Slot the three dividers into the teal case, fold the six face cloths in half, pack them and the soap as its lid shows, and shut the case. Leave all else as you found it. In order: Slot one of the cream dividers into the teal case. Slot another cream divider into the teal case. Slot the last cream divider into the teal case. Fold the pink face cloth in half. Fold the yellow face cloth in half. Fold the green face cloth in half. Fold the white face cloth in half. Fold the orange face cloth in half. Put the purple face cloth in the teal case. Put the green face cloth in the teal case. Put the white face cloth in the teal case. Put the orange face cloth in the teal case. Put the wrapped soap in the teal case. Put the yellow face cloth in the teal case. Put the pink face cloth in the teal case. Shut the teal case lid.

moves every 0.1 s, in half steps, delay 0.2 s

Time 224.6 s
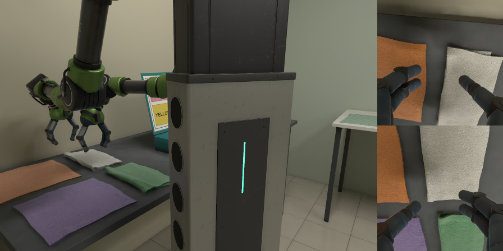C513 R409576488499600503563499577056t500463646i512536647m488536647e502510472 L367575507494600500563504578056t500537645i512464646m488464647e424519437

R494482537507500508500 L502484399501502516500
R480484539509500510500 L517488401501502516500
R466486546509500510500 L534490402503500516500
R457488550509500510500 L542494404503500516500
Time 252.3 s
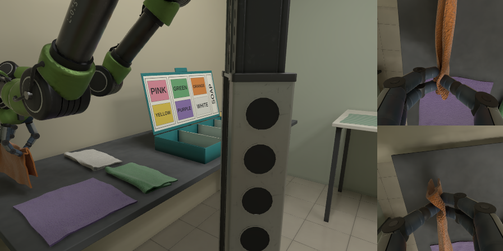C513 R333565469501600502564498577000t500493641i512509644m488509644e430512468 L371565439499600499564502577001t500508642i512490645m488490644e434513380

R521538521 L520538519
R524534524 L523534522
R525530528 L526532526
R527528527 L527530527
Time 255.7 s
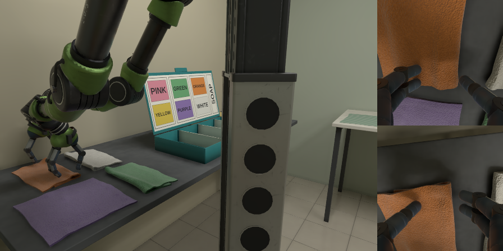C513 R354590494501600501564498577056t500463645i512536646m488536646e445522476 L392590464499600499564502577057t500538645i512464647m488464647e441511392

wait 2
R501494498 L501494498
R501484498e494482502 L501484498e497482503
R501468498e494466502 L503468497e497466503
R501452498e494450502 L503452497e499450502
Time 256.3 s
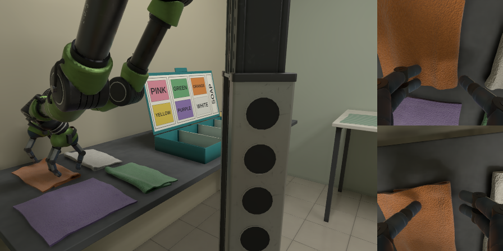C513 R354589494501600501564498577056t500463645i512536646m488536646e445521476 L391589464499600499564502577056t500537645i512464647m488464647e441511392

R503438497e496446501 L503438497e500446500
R504432499e496444501 L503434497e500446500
R504438499e496444501 L501438498e498444501
R502442499e494444502 L501442498e497444503
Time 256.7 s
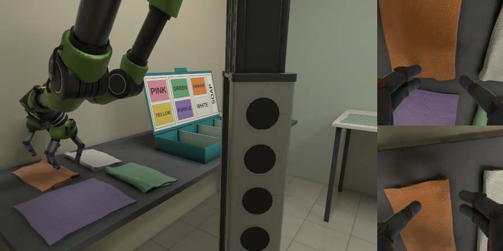C513 R354580494501600501564498577056t500463645i512536646m488536646e446513476 L392580464499600499564502577056t500537645i512464647m488464647e441503392

R501446498e494444502 L501446498e497444503
R499444498e494444502 L502446499e497444503
R501446498e494444502 L502446499e497444503
R501446498e494444502 L503448497e497444503
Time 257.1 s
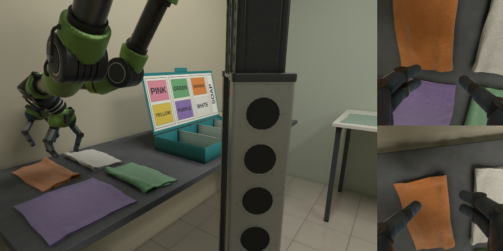C513 R354571494501600501564498577056t500463645i512536646m488536646e446504476 L391570464499600499564502577056t500537645i512464647m488464647e441494392

R503448497e494444502 L503448497e497442503
R504456499e494442502 L503456497e493440504
R504468499e494454502 L501468498e493450506
R502484499
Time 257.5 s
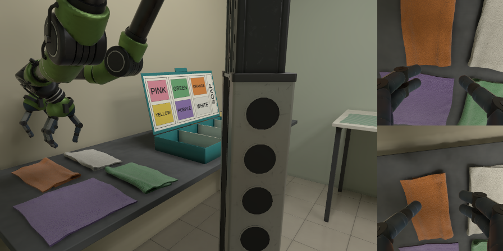C513 R354562494501600501564498577056t500463645i512536646m488536646e446494476 L392562464499600499564502577056t500537645i512464647m488464647e441485392

R501494498
hold
hold
hold
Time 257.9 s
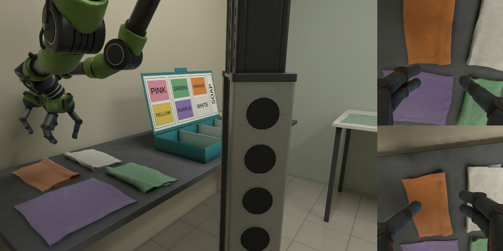C513 R354560494501600501564498577056t500463645i512536646m488536646e445491476 L391560464499600499564502577056t500537645i512464647m488464647e441481392

R514498483 L513500481
R525500465 L527500463
R543504441 L542504438
R555504425 L554506421
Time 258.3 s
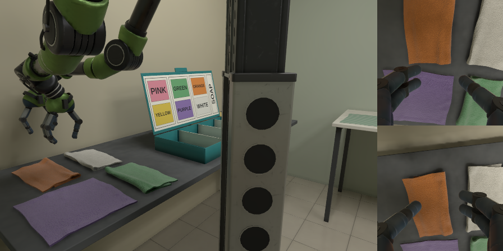C513 R356561492501600501564498577056t500463645i512536646m488536646e447493475 L393560462499600499564502577056t500537645i512464647m488464647e443484390

R562506415 L561508409
R563508410 L564510406
R563510410 L564512406
R564512412 L562514407
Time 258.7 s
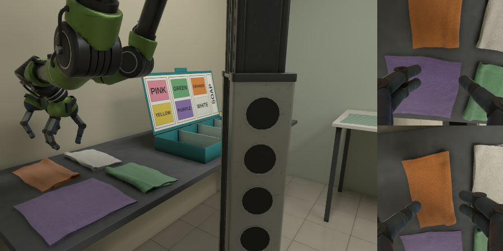C513 R365562479501600502564498577056t500463645i512536646m488536646e459499468 L402562447499600499564502577056t500537645i512464647m488464647e455496376

R564514414 L563514408
R564516414 L563516408
R566518412 L565518408
R566520414 L565522410
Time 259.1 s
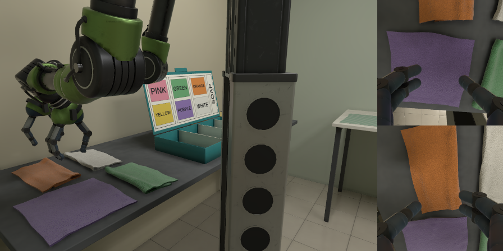C513 R376564464501600502564498577056t500463645i512536646m488536646e472503462 L413564432499600499564502577056t500537645i512464647m488464647e469502363

R567526416 L566526414
R568532419 L567532417
R569542423 L567542424
R567550430 L565550431
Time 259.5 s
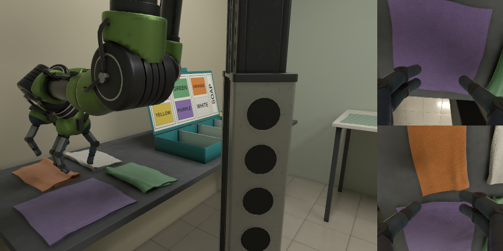C513 R387569449501600502564498577056t500463645i512536646m488536646e484504459 L424569416499600499564501577056t500537645i512464647m488464647e482505351

R560558441 L558560441
R548564452 L548564452
R531566470 L531566470
R516564485 L516564485
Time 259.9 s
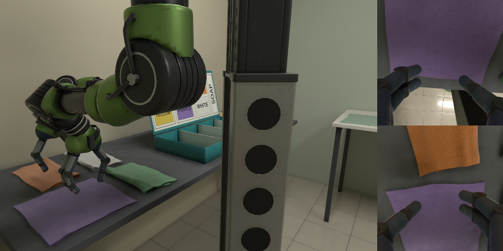C513 R398578438501600502564498577056t500463645i512536646m488536646e492505459 L434579406499600499564501577056t500537645i512464647m488464647e492504344

R507560494 L505560494
R502558499 L502558499
R502548499 L502548499
R502536499 L502538499
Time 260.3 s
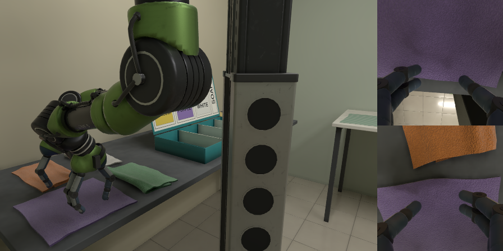C513 R400590436501600502564498577056t500463645i512536646m488536646e491505459 L436590404499600499564502577056t500537645i512464647m488464647e492504344

R502524499 L504524499
R502516499 L502516499
hold
hold
